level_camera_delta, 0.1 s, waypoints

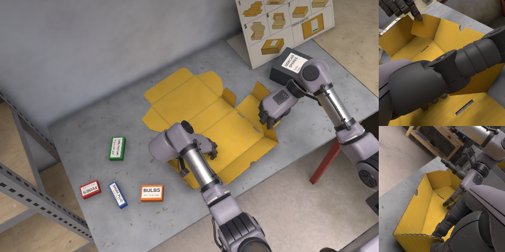R 188 943 539, -19 98 -5, -84 -18 -51, 0, tips 15 36 124, 21 52 126, 5 43 74, -11 40 66, -27 37 60. L -37 1012 449, 1 100 -2, -85 0 -53, 56, tips 123 -11 37, 24 -81 125, 5 -83 125, -14 -81 122, -37 -92 108. Base. Camera 1028, -7 86 50, 100 8 0

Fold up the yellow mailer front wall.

R500500497500500500501t501505498i500493497m500500500r500500499l500500499 L497518486494499503496t501500500i500505499m500503503r500500500l499500500 B500500500
